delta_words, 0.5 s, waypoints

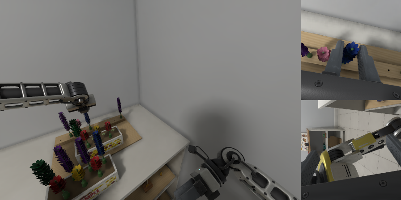R 84 406 141, -84 43 -33, 23 83 50, 110. L -360 287 466, -42 71 57, 80 0 60, 24. Base. Camera 458, 0 44 90, 100 0 0

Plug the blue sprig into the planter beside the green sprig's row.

R right 0 tipaway 0 L up 23 close 24 B500500500
